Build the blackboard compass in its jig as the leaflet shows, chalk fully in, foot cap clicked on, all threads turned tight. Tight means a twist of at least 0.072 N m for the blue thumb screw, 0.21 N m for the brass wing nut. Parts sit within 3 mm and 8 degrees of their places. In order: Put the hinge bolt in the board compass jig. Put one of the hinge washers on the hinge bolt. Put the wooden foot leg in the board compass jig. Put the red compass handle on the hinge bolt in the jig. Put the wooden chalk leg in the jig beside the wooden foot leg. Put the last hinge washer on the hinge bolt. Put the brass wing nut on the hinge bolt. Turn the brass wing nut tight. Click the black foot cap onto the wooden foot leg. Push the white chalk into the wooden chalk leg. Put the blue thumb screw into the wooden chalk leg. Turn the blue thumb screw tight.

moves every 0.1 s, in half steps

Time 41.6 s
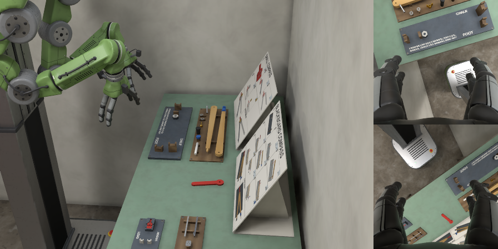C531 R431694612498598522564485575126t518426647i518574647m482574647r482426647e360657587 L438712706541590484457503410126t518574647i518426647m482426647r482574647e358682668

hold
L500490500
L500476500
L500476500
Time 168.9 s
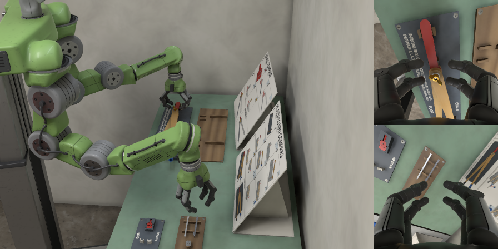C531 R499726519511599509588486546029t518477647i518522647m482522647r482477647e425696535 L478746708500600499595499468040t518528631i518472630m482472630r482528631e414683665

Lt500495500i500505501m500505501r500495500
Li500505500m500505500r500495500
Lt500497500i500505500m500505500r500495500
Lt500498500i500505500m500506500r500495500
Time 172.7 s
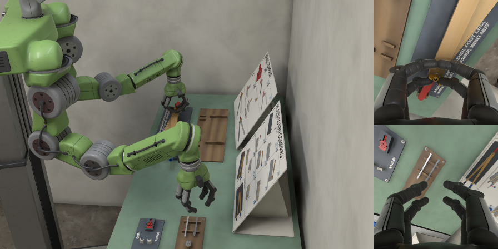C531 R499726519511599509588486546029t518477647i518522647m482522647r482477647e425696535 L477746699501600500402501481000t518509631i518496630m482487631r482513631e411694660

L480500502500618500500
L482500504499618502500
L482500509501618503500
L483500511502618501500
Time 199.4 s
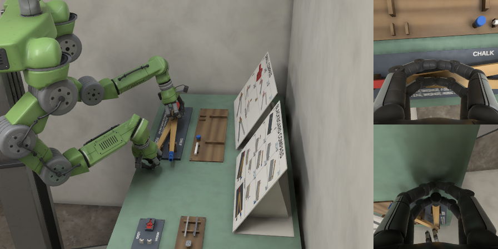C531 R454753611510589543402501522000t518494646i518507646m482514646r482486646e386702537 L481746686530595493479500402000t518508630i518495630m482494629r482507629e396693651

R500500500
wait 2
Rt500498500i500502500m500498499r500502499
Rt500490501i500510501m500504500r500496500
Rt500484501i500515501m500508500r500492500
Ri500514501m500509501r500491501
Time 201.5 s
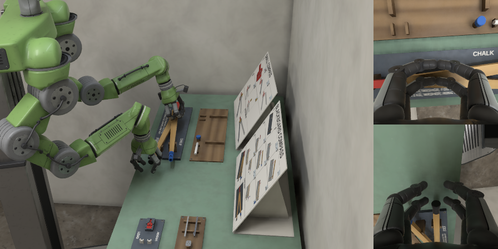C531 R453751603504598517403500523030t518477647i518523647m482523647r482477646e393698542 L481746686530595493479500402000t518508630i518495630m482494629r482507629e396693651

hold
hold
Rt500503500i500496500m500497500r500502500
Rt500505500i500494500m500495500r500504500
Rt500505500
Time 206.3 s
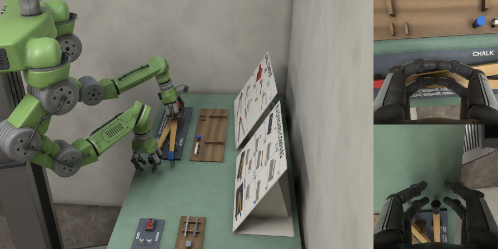C531 R453752605504599516403500523030t518477646i518523647m482523646r482478647e394698543 L481746686530595493479499402000t518508630i518495630m482493629r482507629e396693651

R502500507
R504500520
R506498532
R507498534
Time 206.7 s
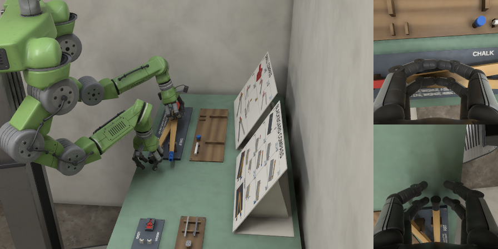C531 R454752609504599516403500523029t518478646i518522647m482522646r482478647e396698545 L481746686530595493479499402000t518508630i518495630m482493629r482507629e396693651

R505498527
hold
Li500503499
hold
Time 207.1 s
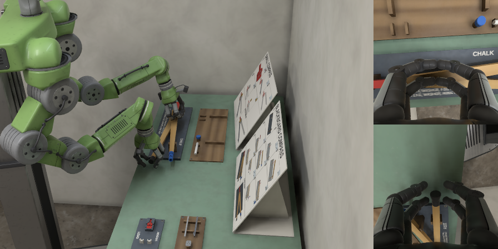C531 R455752612504599516403500523029t518478646i518522647m482522646r482478647e398698547 L481746686530595493479499402000t518508630i518495630m482493629r482507629e396693651

Lm500502500
Rt500505500i500494500m500496500r500505500 Lr500498500
Rt500510500i500490500m500490500
Ri500495500r500505500
Rt500504500i500494500m500496500r500505500
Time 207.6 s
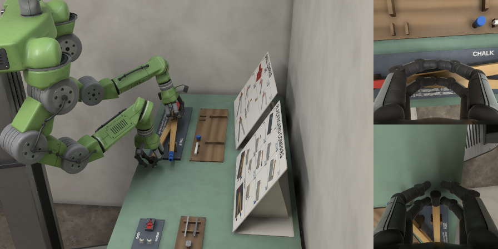C531 R455752612504599516403500523014t518486646i518516647m482515646r482482647e398698547 L481746686530595493479499402000t518508630i518495630m482494629r482507629e396693651

Rt500502500m500497500r500505500
Rt500502500i500495499m500497499r500504499
Rt500504498i500494497m500494497r500506497
hold
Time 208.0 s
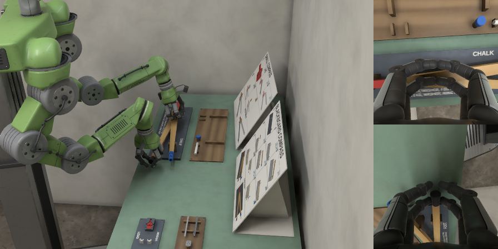C531 R455752612504599516403500523006t518489646i518511646m482514646r482485647e398698547 L481746686530595493479499402000t518508630i518495630m482494629r482507629e396693651

Rt500504499i500495498m500492498r500507498
R499500497r500507498
R498498495
hold
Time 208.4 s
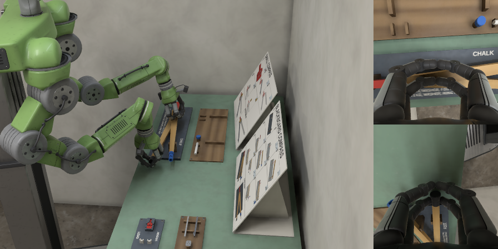C531 R455752612504599517403500523000t518492645i518507644m482513647r482485647e398698547 L481746686530595493479499402000t518508630i518495630m482494629r482507629e396693651

R498500495t500496501i500505502m500499500r500503500 Li500502498
Rr500504500
Rt500496501m500498500
Ri500502501r500505499 Li500502499
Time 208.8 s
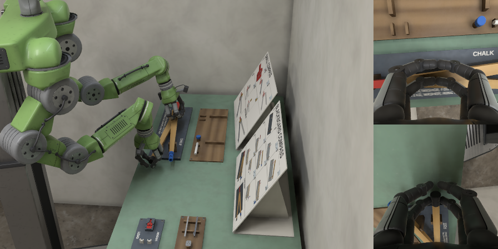C531 R455752611504599517403500523006t518489646i518511646m482514647r482485647e398698546 L481746686530595493479499402000t518508630i518495630m482494629r482507629e396693651

Rr500505499
R499500497t500494501i500507501m500503499r500499499
Rt500489500i500511500m500509498r500493498
Rt500490500m500510498r500491498
Rm500508499r500492499
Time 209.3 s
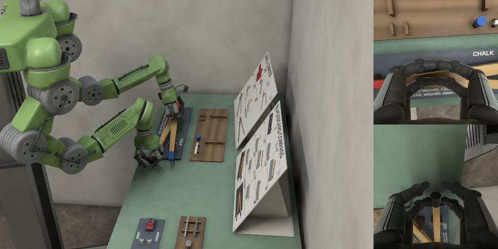C531 R455752611504599516403500523025t518479646i518520646m482520646r482481646e398698546 L481746686530595493479499402000t518508630i518495630m482494629r482507629e396693651

Rm500503500
Rm500500501r500499501
Rr500500501
hold
R498488499
R498468499497500501500
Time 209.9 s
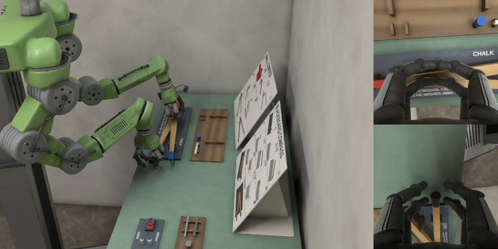C531 R454752611504599516403500523030t518477646i518523646m482523647r482477647e398698546 L481746686530595493479499402000t518508630i518495630m482494629r482507629e396693651

R500448500
R499434502496500501500
R505436504499512502500
R511448510504532506500
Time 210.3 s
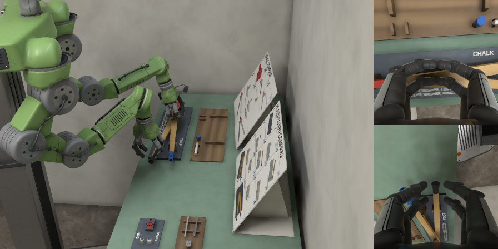C531 R455739611504599515403500526030t518477646i518523646m482523647r482477647e400693548 L481746686530595493479499402000t518508630i518495630m482494629r482507629e396693651

R518468515509552510500
R523486519515566512500
R526496522518574515500
R528500522518576517500
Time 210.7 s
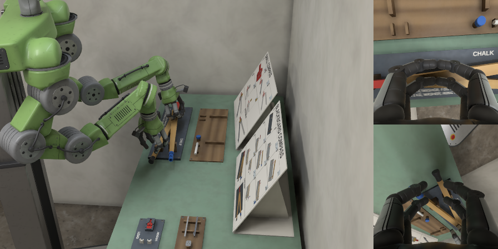C531 R459735615504597522424489564030t518477646i518523646m482523647r482477647e402691550 L481746686530595493479499402000t518508630i518495630m482494629r482507629e396693651

R530498525519574517500
R530498525519572519500
R531498526518572521500 Li500503498
R533498526519572524500
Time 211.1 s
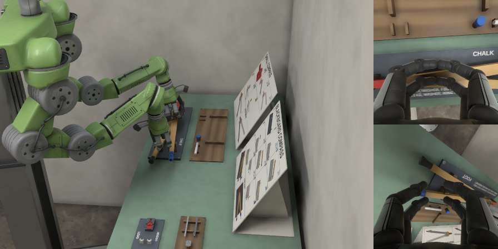C531 R466735621504595532468471590030t518477646i518523646m482523647r482477647e405690552 L481746686530595493479500402000t518508630i518495630m482494629r482507629e396693651

R535496527519572524500 Lt500498499
R535496527519572525500 Li500503499
R536494525520570528500
R538494526521570531500
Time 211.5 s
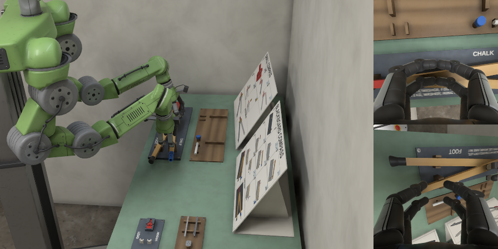C531 R474734627505591542522458588030t518477646i518523646m482523647r482477647e409689555 L481746686530595493479500402000t518508630i518495630m482494629r482507629e396693651

R540494524521568532500
R543494523520568534500
R543494521519566536500
R544494519521566537500
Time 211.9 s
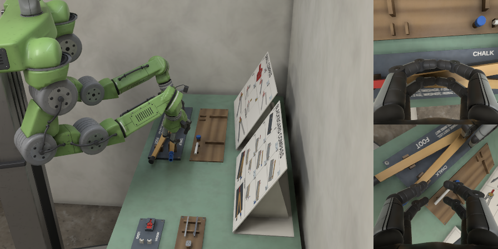C531 R483733632506585552570459559030t518477646i518523646m482523647r482477647e415687557 L481746686530595493479500402000t518508630i518495630m482494629r482507629e396693651

R544494519521564539500
R547494518520564541500 Lt500499499
R547498518520560541500
R544504515520556541500
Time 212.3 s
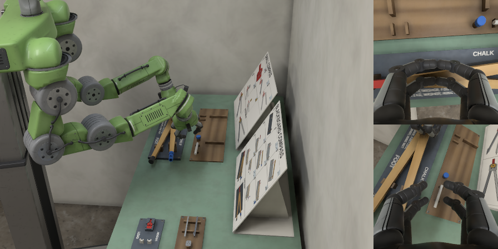C531 R491732636507580559595476522030t518477646i518523646m482523647r482477647e422685560 L481746686530595493479500402000t518508630i518495630m482494629r482507629e396693651

R537516510517546536500
R528532505514536528500
R518546504509524518500
R506550502
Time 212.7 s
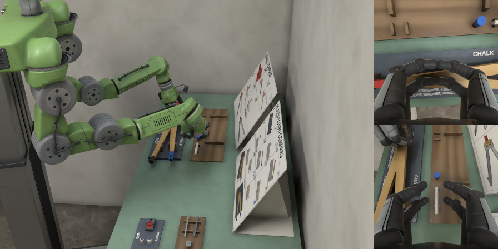C531 R499738639507575566599500489030t518477646i518523646m482523647r482477647e426686561 L481746686530595493479500402000t518508630i518496630m482494629r482507629e396693651

R500540500
hold
R499502497 Li500502498
hold
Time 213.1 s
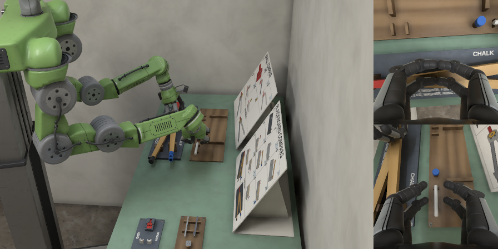C531 R499743639508575566599500488030t518477646i518523646m482523647r482477647e427688561 L481746686530595493479499402000t518508630i518496630m482494629r482507629e396693651

hold
Li500502499
R498502499t500502500i500498500m500497500r500503500
R499512497t500505500i500496500m500495500r500505500
R499524497i500496500
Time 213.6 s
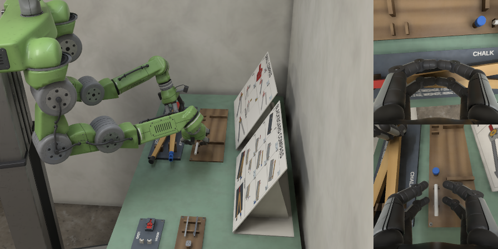C531 R499745638508575566599500488024t518480646i518521646m482520647r482480647e426689561 L481746686530595493479499402000t518508630i518495630m482494629r482507629e396693651

R499530497503502499500t500503499i500496499m500495499r500505498
R499528497t500501500i500499500m500499500r500501500
R499524497i500499500
R499518497
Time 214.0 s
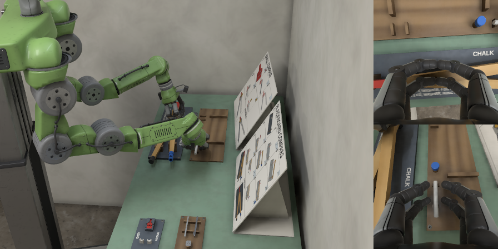C531 R499751638509574567599500487021t518482646i518518646m482518646r482482647e426691561 L481746686530595493479500402000t518508630i518495630m482494629r482507629e396693651

R498512499
hold
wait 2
Rt500504500i500496500m500495500r500505500
hold
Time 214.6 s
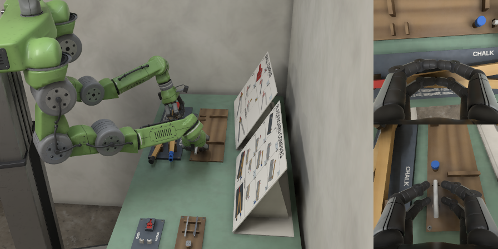C531 R499751638509574567599500487019t518483646i518518646m482518647r482482647e426691561 L481746686530595493479500402000t518508630i518495630m482494629r482507629e396693651

Rt500504500i500496500r500505500
Rt500504500i500496500m500495500r500505500
Rt500504500i500496500m500495500r500505500
Rt500504500i500496500m500495500r500506500
